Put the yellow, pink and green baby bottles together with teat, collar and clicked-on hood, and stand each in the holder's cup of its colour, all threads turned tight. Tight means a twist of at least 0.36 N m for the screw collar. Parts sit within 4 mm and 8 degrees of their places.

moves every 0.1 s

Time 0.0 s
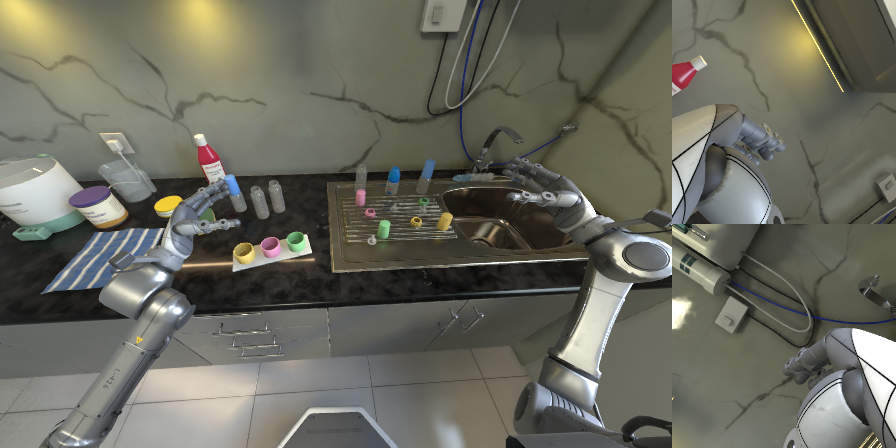C544 R597567359411487543544492589104t509490633i525612635m507613635r489613631e598635261 L436577352588484545547516413104t509510633i525388635m507387635r489387631e382629232

R500499499 L500499499
hold
Rr500489501
Rr499455493
Ri501500500r499436468
Rr500445443
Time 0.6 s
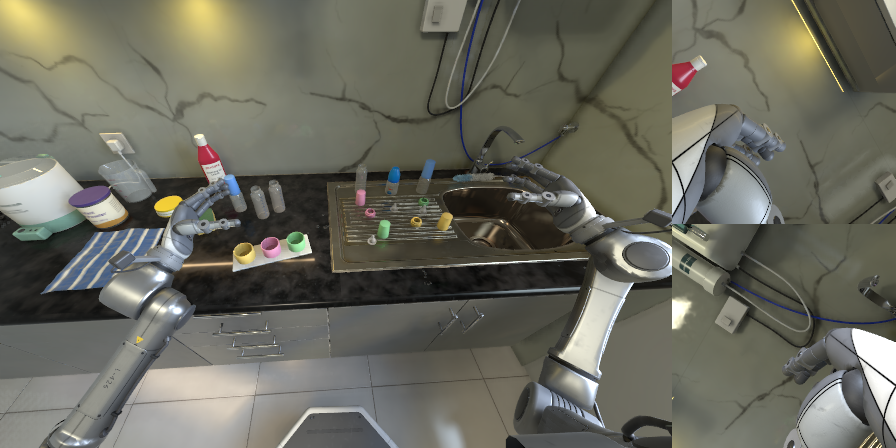C544 R597567359411487543544492589104t509490633i525612635m507613635r488584630e598635261 L436577352588484545547516413104t509510633i525388635m507387635r489387631e382629232

Rr501474448
hold
hold
hold
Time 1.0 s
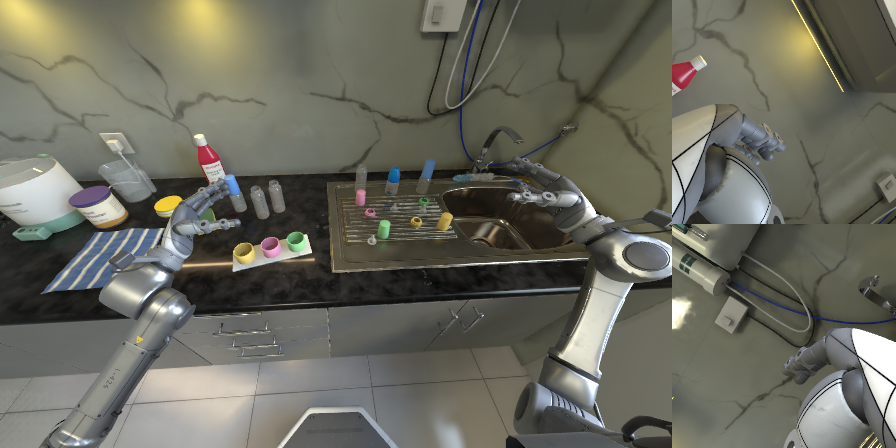C544 R597567359411487543544492589104t509490633i526612635m507613635r489544572e598635261 L436577352588484545547516413104t509510633i525388635m507387635r489387631e382629232

R499496499r500500499 L499497499
R499489499e500491501 L499490499e500491501
R500481499e500482501 L500481499e500482501
R500477498e499477500 L500476498e500477501
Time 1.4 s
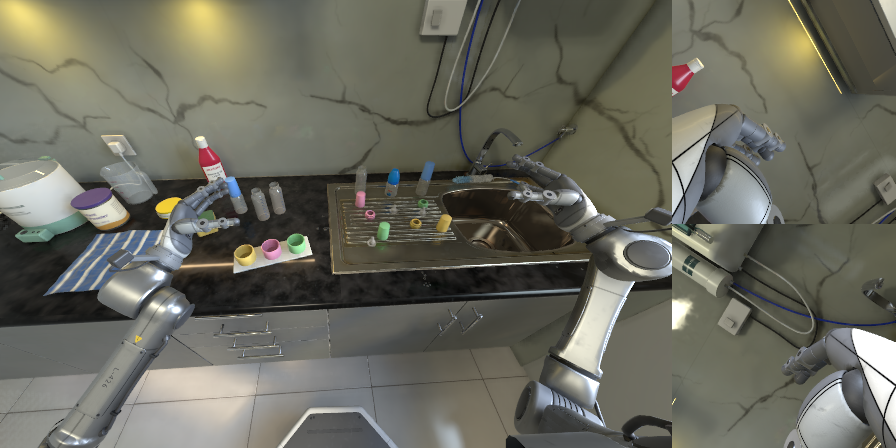C544 R597566359411487543544492589104t509490633i526612635m507613635r489544571e598635262 L436577352588484545547516413104t509510633i525388635m507387635r489387631e382629232

R500479498e499479500 L500479498e500478500
R499484499e498483500 L500484499e501483500
R500492499
R500498499
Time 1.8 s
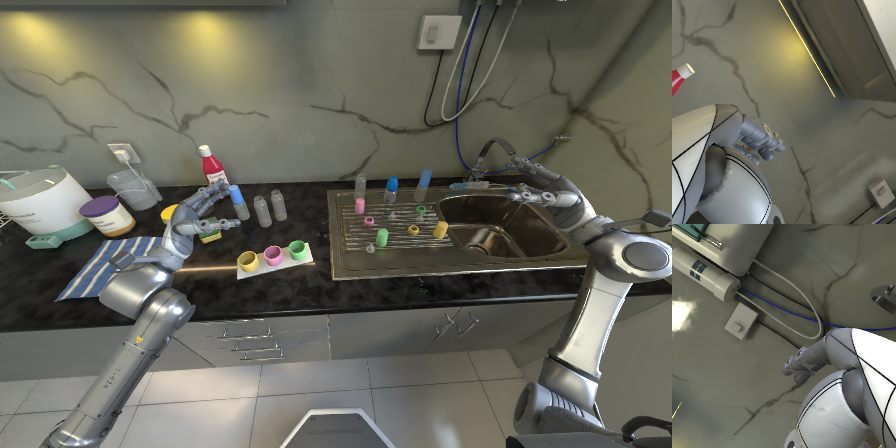C544 R597567359411487543544492589104t509490633i526612635m507613635r489544571e598635261 L436577352588484545547516413104t509510633i525388635m507387635r489387631e382629232

hold
hold
hold
R492496501t501504501i500498501m500498500 L508506499t500498501i500502501m500502500r500502500
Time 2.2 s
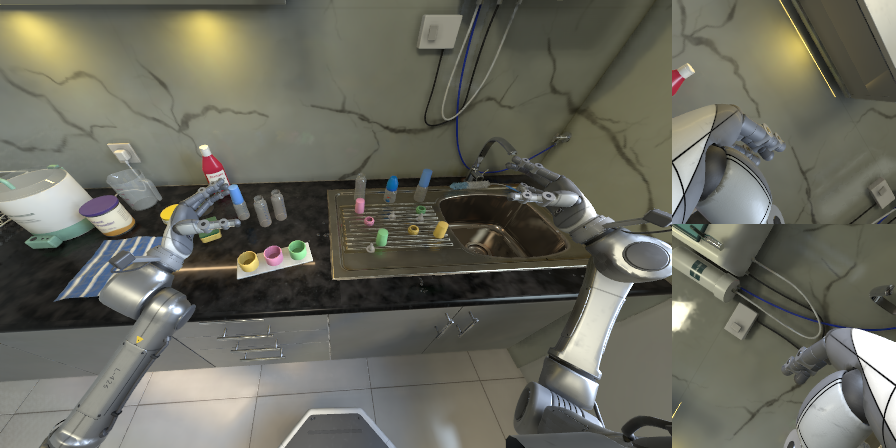C544 R597566359411487543544492589104t509490633i526612635m507613635r489544571e598635261 L436577352588484545547516413104t509510633i525388635m507387635r489387631e382629232

R483495505t501507501i500494501m500494500 L518513500499501501500t501495501i500506501m500506500r500506500
R472498510499500498500t502510500i500491500m500491500 L529521502497502503500t501492501i500509501m500509500r500509500
R462504513498499497500t502510500i500492499m500490500 L536527503494504506500t502490500i500508499m500510500r500510500
R455509515497499495500t502510500m500489500e485504509 L540531504493505508500t502490500i500503498m500511500r500510500
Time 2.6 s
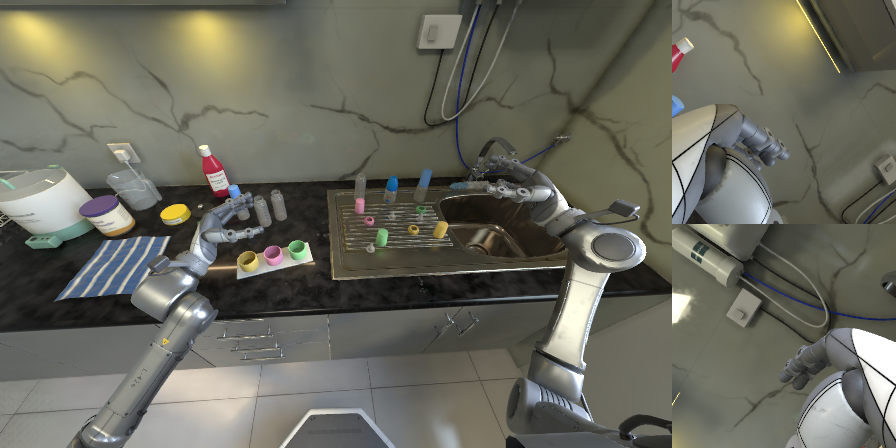C544 R584567364410490543543493590084t511502634i526601636m506603635r489544571e595636263 L449588353590492543543514411085t510500634i525400638m506398635r489397631e388633234

R452511517497499493500t502510500i500495499m500489500e485503511 L541532504492506508500t502491500m500511500r500511500
R451512518496499491500t501505500i500494500m500495500e489500512 L541532503492506509500t501496500i500503499m500505500r500505500
R451514517495498491500t501504500i500494500m500495500e492499512 L542532503492506510500t501496500i500504500m500504500r500505500
R451515516494498490500i500494500m500497500e492498514 L543531503492506510500t501497500i500505500r500502500
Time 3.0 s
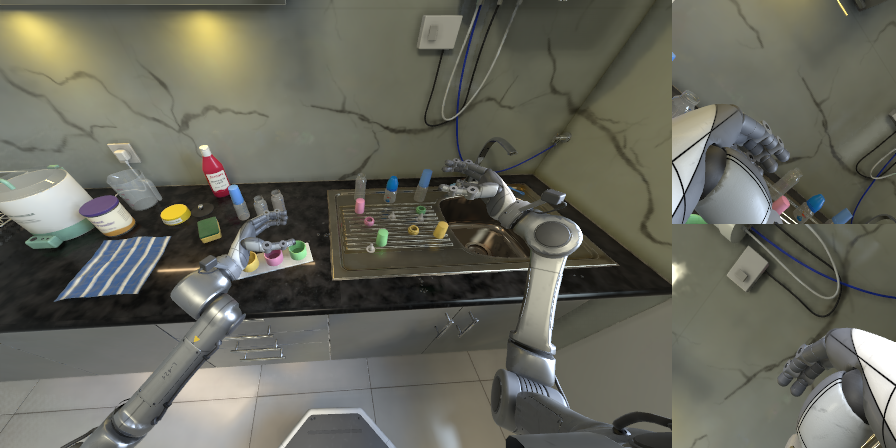C544 R563574372409504541541493591069t512509634i526595635m506594635r489544571e590637268 L468602355593508535534508406072t511493634i525403636m506406635r489406631e391635240

R452515517494498490500t500504500i500498500m500498500e492497517 L543531504492506510500i500505500
R452516518495498490500t501512499i500494500m500494499r500500498e490497519 L544530504493506510500t500497500i500502500m500501500
R451516518495498489500t500502500i500498500m500499500r500499500e488497521 L544530504493505510500t500490500i500505500m500504500
R451516517495499489500t500497500i500499500r500500501e486496522 L542528503494505509500t500499500i500501500m500501500
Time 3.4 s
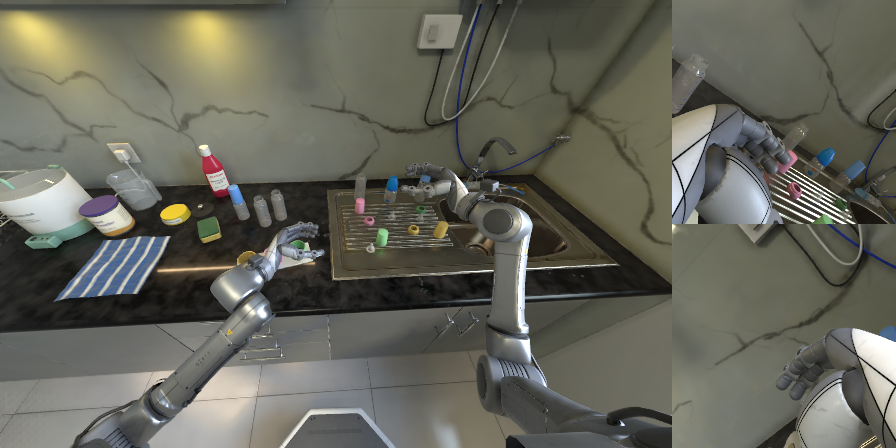C544 R545581379409518538538494592057t513517634i526590635m506589635r489544570e585636275 L484614356594522527527503404066t512489634i525407635m506408635r489407631e397637250

R452516517495499489500r500500501e484494523 L539526502495504508500t500502500
R452516517495498490500e482493524 L530523501497503505500m500498500
R451516517495498490500t500499500e480492525 L521517501498502503500
R451515517495498489500e478491526 L510509500
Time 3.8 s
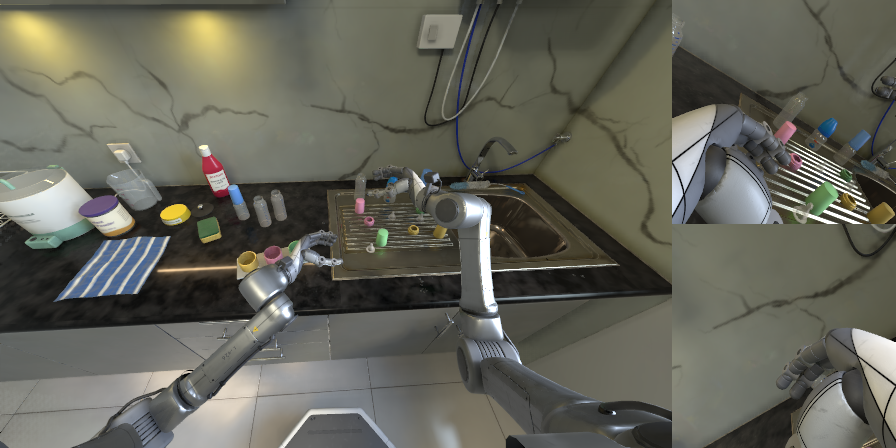C545 R525588386412533534535496594065t512510634i526591635m506591635r489543571e577634284 L497625357593531522523500403067t512490634i525407635m506407635r489407631e405639255

R450515518495498489500e487487528
R450515518495499489500e493483530
R451515518495499489500e489482531
R451514518496499489500e490478533
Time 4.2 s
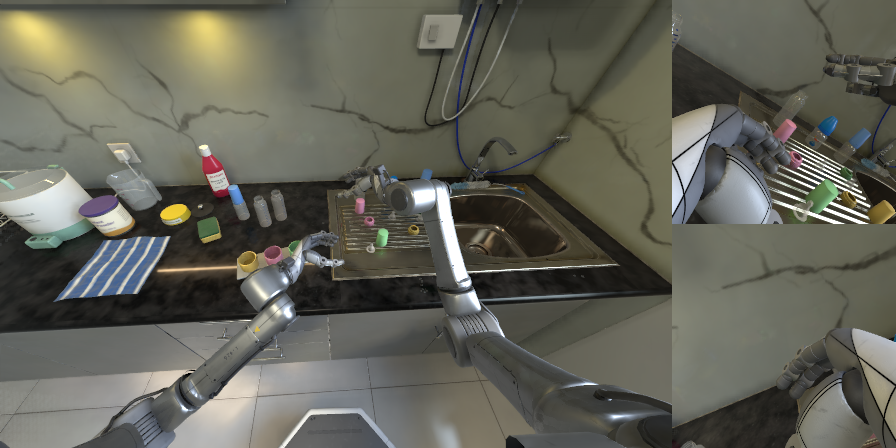C545 R502597395419551528531497595065t512510634i526591635m506591635r489543571e572628296 L498626357593531521523500403067t512491634i525407635m506407635r489407631e406639255

R450514518496498489500e487475534
R451513519496498489500e487471536
R450513519495498490500e486466539
R450513519496499489500e483462538
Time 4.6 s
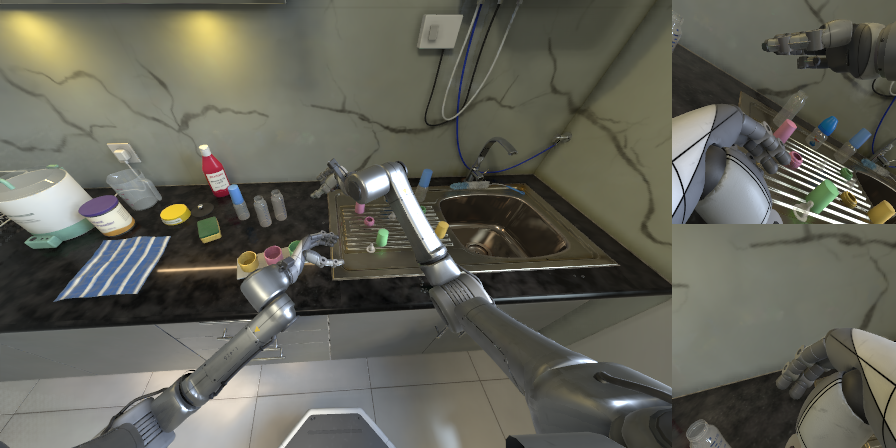C545 R481603403426564522528499596065t512510634i526591635m506591635r489543571e567616311 L498626357593531521523500403067t512491634i525407635m506407635r489407631e406639255

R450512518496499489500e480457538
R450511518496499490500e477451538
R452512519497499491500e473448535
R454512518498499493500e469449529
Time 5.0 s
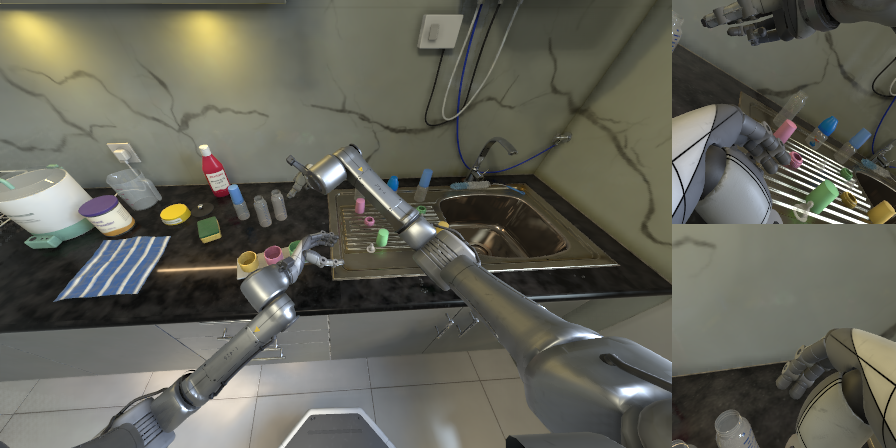C545 R460610411436575518526499597065t512510634i526591635m506591635r489543571e557597326 L498626357593531521523500403067t512491634i525407635m506407635r489407631e406639255

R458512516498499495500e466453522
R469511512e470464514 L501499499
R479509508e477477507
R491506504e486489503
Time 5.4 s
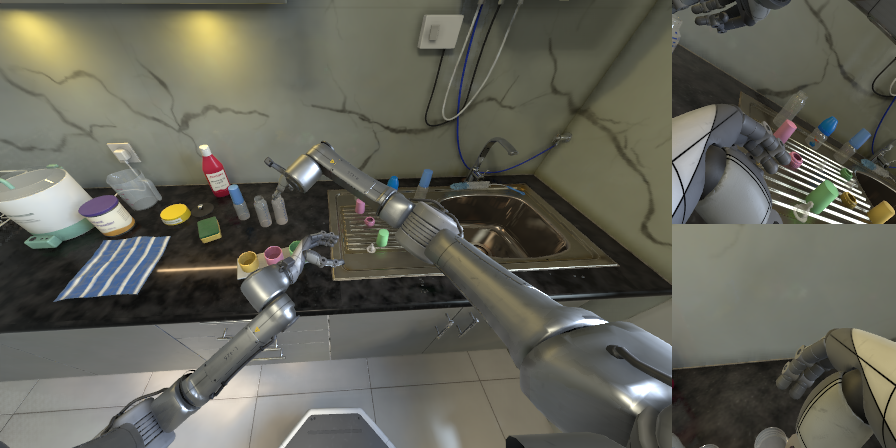C545 R448615416438577516525500597065t512510634i526591635m506591635r489543571e546582332 L498626357593531521523500403067t512491634i525407635m506407635r489407631e406639255

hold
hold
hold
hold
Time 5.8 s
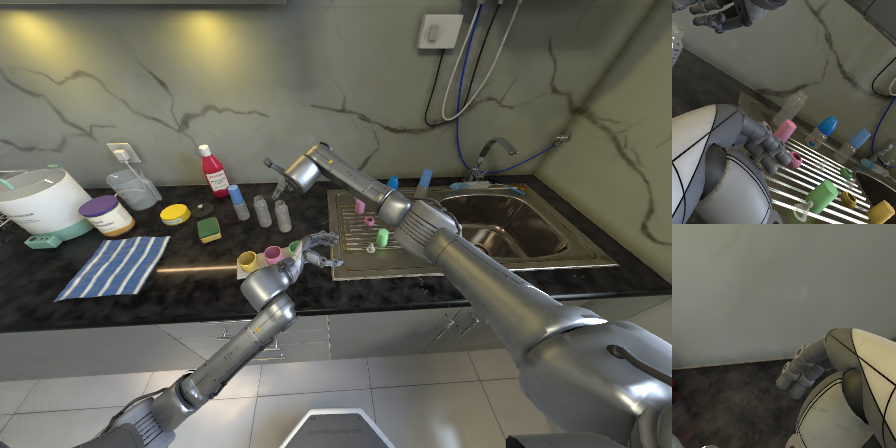C545 R448615416438577516526500597065t512510634i526591635m506591635r489543571e544581332 L498626357593531521523500403067t512491634i525407635m506407635r489407631e406639255

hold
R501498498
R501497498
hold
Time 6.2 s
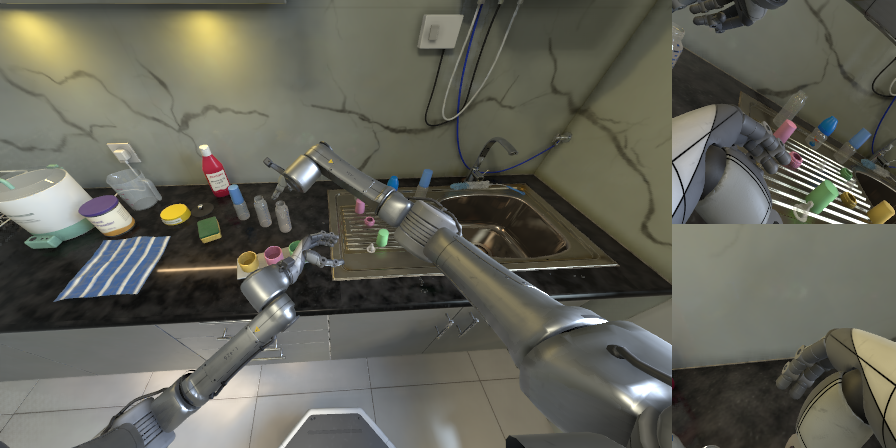C545 R448615416438577516526500597065t512510634i526591635m506591635r489543571e545581332 L498626357593531521523500403067t512491634i525407635m506407635r489407631e406639255

hold
hold
hold
R504493495500499499500e505493503
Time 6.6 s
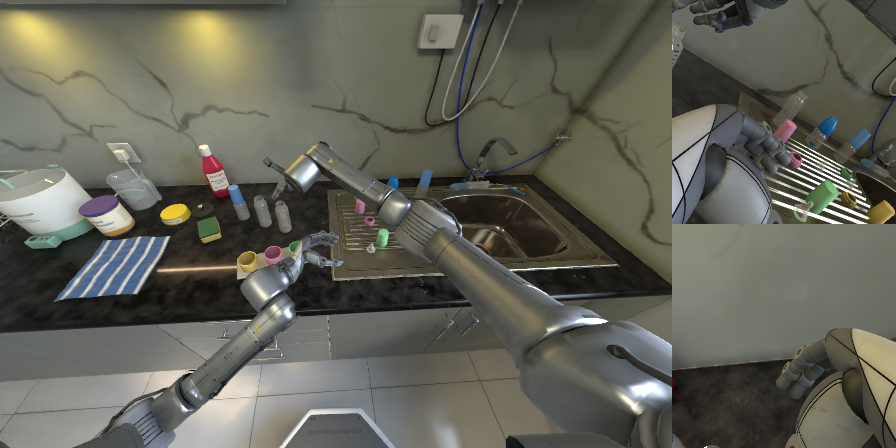C545 R448615416438577516525500597065t512510634i526591635m506591635r489543571e545581332 L498626357593531521523500403067t512491634i525407635m506407635r489407631e406639255

R506487490500498499500e514488505
R512486483500495499500e522492505 L501498498
R516490476500493498500
R517497473499492498500
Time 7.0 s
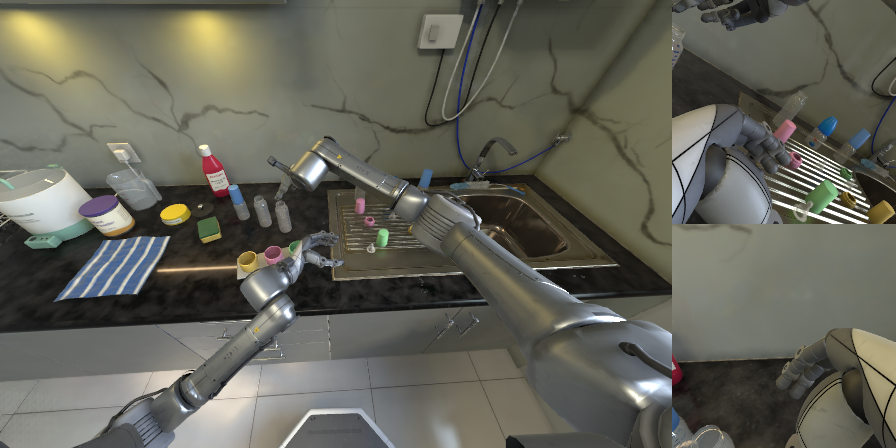C545 R452610408439578512519499598065t512510634i526591635m506591635r489543571e554579334 L498625356593531521523500403067t512491634i525407635m506407635r489407631e406639255

R514504473499492498500
R509509479499494499500
R504510487499496499500
R501507494
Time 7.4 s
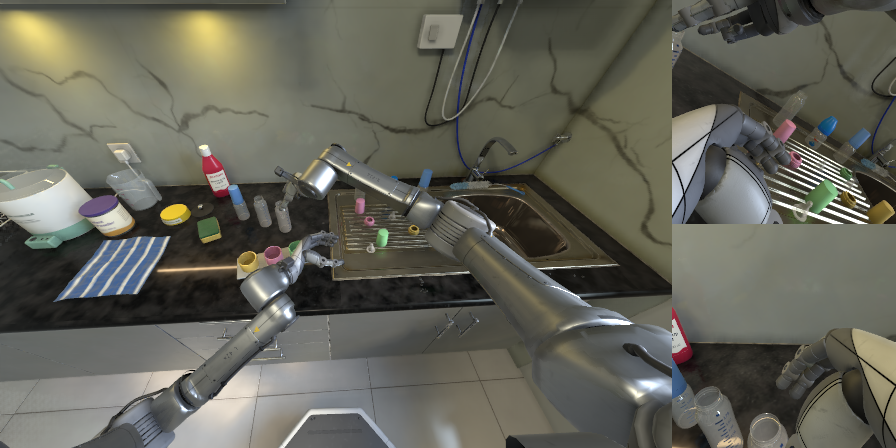C545 R455614401440579507511500599065t512510634i526591635m506591635r489543571e561582333 L498626356593531521523500403067t512491634i525407635m506407635r489407631e406639255

hold
hold
R501498499
hold
hold
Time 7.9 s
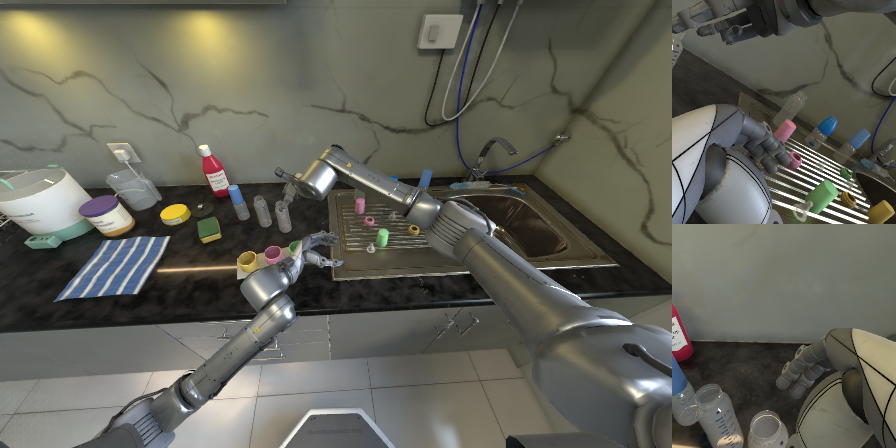C545 R455614401440580507511500599065t512510634i526591635m506591635r489543571e561582333 L498626356593531521523500403067t512491634i525407635m506407635r489407631e406639255

R497510499t501504500i500496500m500497500
R493520500t501507500i500492500m500493500
R492523500500500501500t502510500i500489500m500490500
R494519500t502511500i500489500m500489500
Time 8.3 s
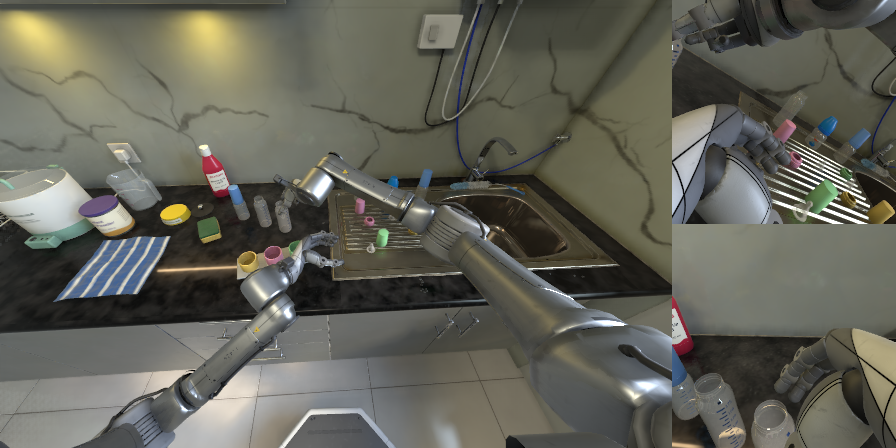C545 R453621401439579506511500599052t513516634i526584635m506585635r489543571e559585332 L498626356593531521523500403067t512491634i525407635m506407635r489407631e406639255

R497513499t502510500i500495500m500490500
R498507499t500502500i500495500m500495500
R499504499t499498500i500500501m501500500
Rt501514497i499492499m500493498r500500498
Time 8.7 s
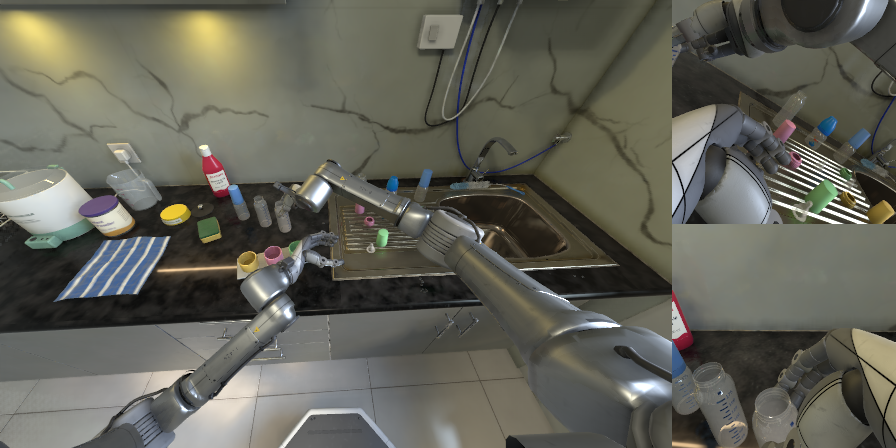C545 R452625401439579507511500599040t514521634i526578636m507578636r489543571e557586331 L498625357593531521523500403067t512491634i525407635m506407635r489407631e406639255

Rt503531491i498485496m500487495r500500497
Rt504539486i498480494m499481493r500500497
Rt503534489i498482495m499484494r500500497
Rt503532489i498482495m499483494r500500497 L501499499
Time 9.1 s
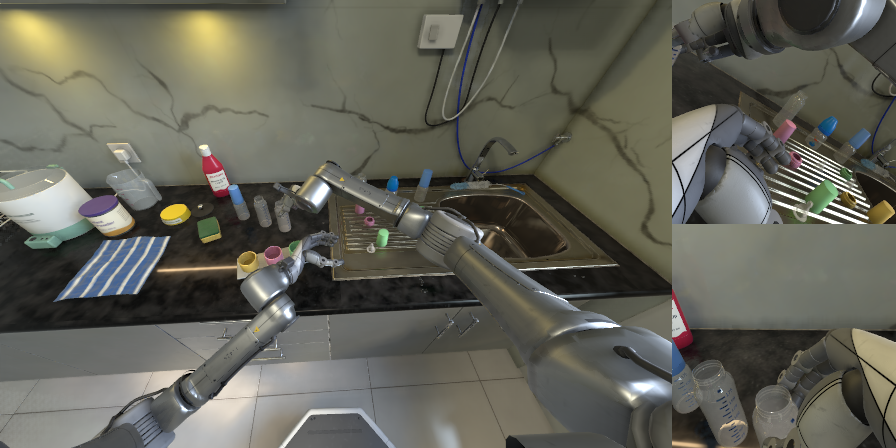C545 R452626401439579507511500599034t515526633i526576635m507575635r489544568e557587331 L498626356593531521523500403067t512491634i525407635m506407635r489407631e406639255

R501498498t502526492i498485496m500486495r500500497
R506492496t501522494i499487497m500489497r500501497e504502499
R513486493501501500500t501519496i499489498m500491498r500501497
R524484488500502499500t500516497i499491498m499493498r500501497
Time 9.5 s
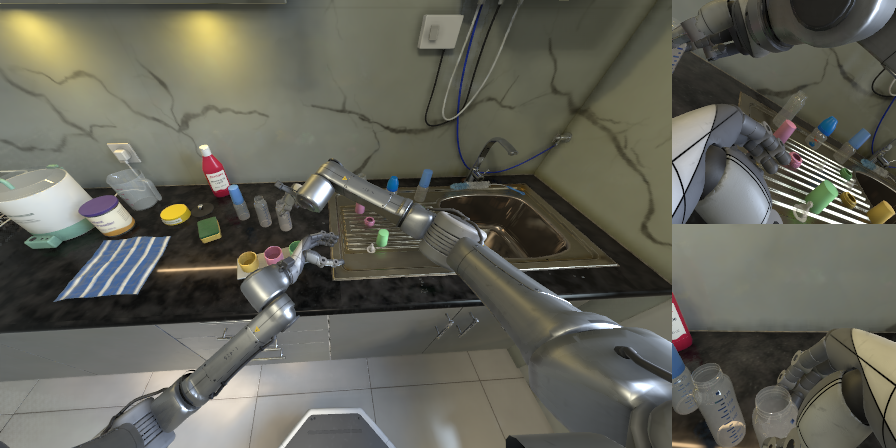C545 R454623400439579507512499599034t514525633i526576635m507575635r489544564e560587330 L498626356593531521522500403067t512491634i525407635m506407635r489407631e406639255

R535486483500503499500t500513497i499492498m500494498r500501497
R543488481500504499500t500511498i499494499m500495499
R546490480499505498500t500509498i499495499m500496499r500501498
R547492479499505498500t500511498r500501499
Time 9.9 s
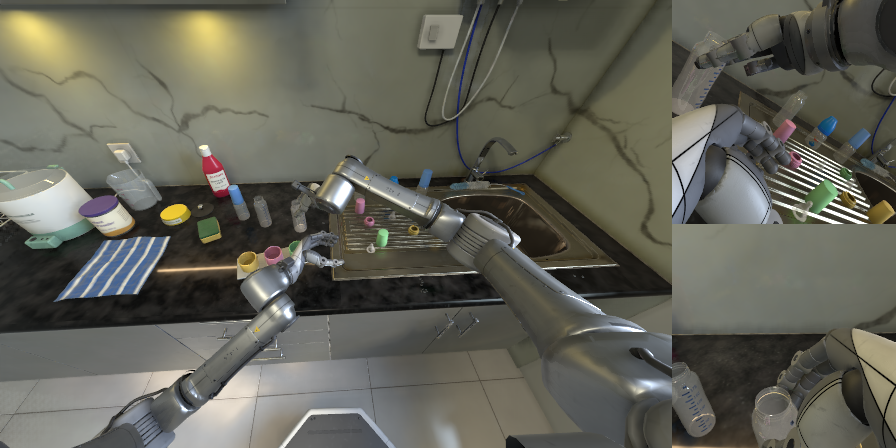C545 R468618394441580511517499599035t514524634i526576635m507575635r489545561e576587329 L498626357593531521522500403067t512491634i525407635m506407635r489407631e406639255

R547493479499505498500t500512498e541502488
R547494478499505498500t500513497i499493498m500494498e540502486
R546494477499505498500t500514497e539499485
R546495475499506498500t500514497e538497483
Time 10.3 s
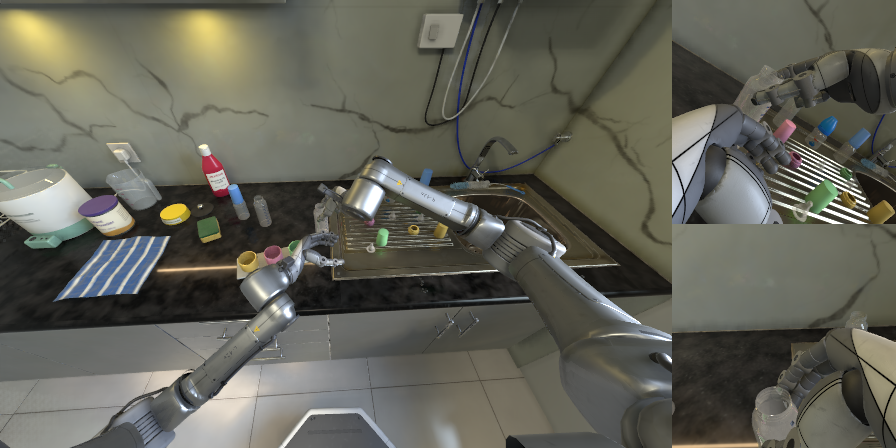C545 R490615385444581515525499597036t514524634i525576635m507575635r489546560e593587323 L498625357593531521522500403067t512491634i525407635m506407635r489407631e405639255

R544497472499506498500t500516497i499492499m500493498e537497481
R541498468499505498500t501518496e535497480
R537500465498505498500t501519495i499490498m499491497e532498480
R529503463498505498500t501518496m499492498e525501482
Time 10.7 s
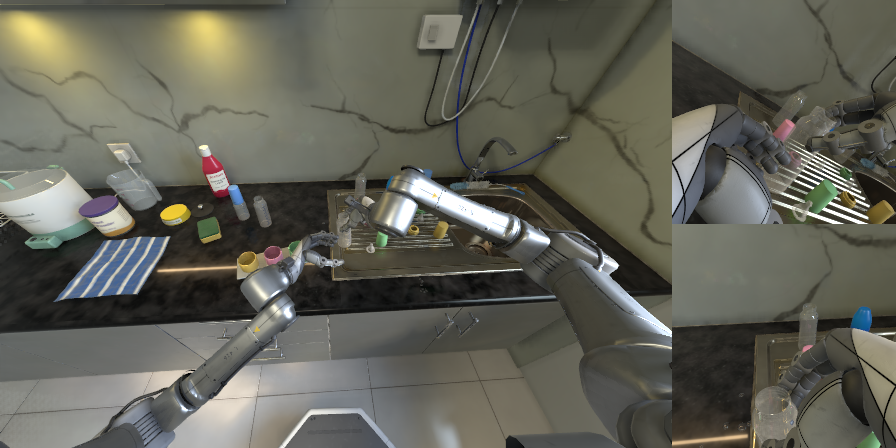C545 R507615372447583519533499594035t514524634i525576636m507575635r489546560e608586314 L498626357593531521522500403067t512491634i525407635m506407635r489407631e405639255

R519505464499503498500t500516497i499491498
R507507471t500515497m500493498
R499507480499501499500t500514497i499492498
R496505489t500513497i500493498m500494498
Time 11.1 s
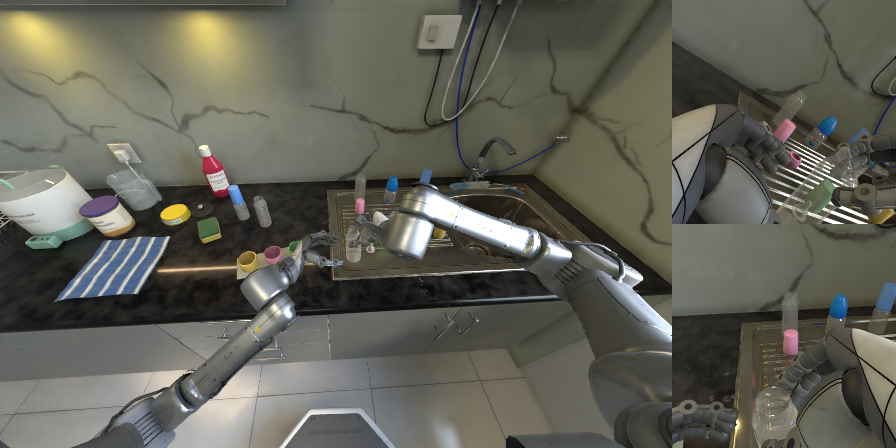C544 R512617361449584520536499593035t514524634i525576635m507575635r489546560e613588310 L498626357593531521522500403067t512491634i525407635m506407635r489407631e405639256

Rt500512498i500493499m500495499
Rt500512498i500494499
Rt500513498i499494499
Rt500512497
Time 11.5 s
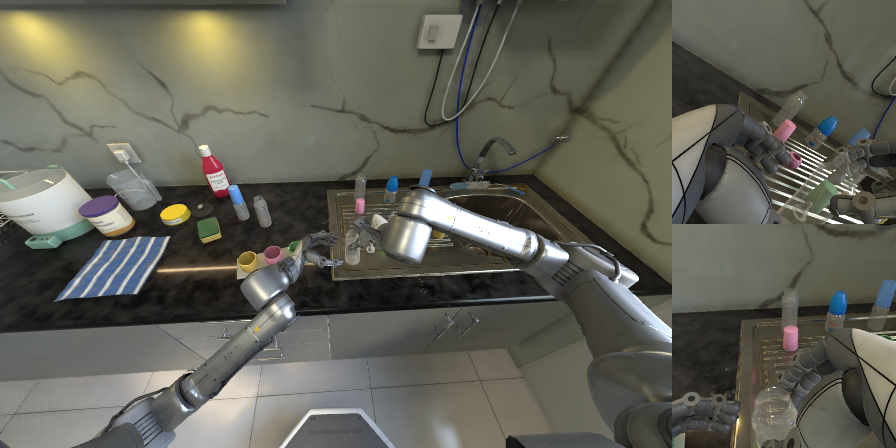C545 R511618360450584520537500593036t514524634i526576636m507575636r489546560e612589310 L498626357593531521523500403067t512491634i525407635m506407635r489407631e405639256

Rt500511498i499494499
R499499499t499510498m500496499
Rt499510498
R499500499t500511498
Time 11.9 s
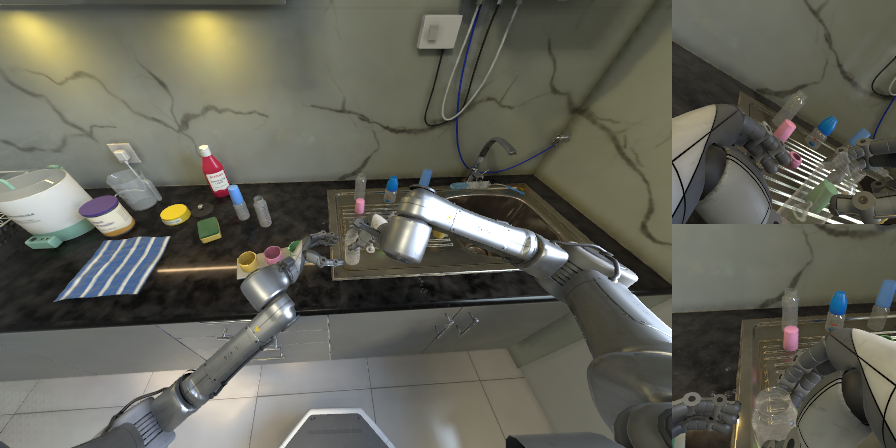C545 R511618360450584520537500593036t514523634i526576636m507575636r489546560e612589310 L498626357593531521523500403067t512491634i525407635m506407635r489407631e406639256

Rt500511498m500495498
R499499499t500511498
Rt500511498
R494500498500500501500t500511498 L500500499t500497500i500503500m500504500r500503500
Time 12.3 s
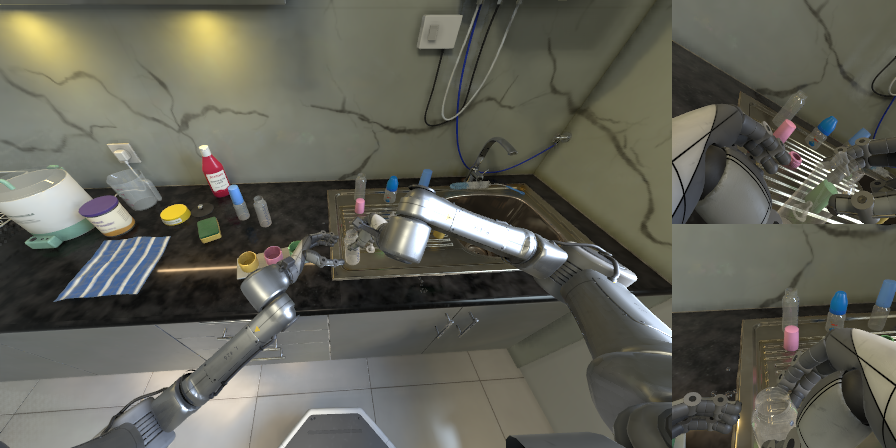C545 R511618360449584520537500593036t514523634i526576636m507575635r489546560e612589310 L498626357593531521523500403067t512491634i525407635m506407635r489407631e405639255

R485501495500500502500t500512498 L500501500t501496500i500505500m500505500r500505500
R479502493500500503500t500512498 L499501500m500505500r500505500
R479502493500500503500t500512498 Lt501496500i500505500m500505500r500505500
R483502494500500503500t500512498 Lt501496500i500505500m500505500r500505500
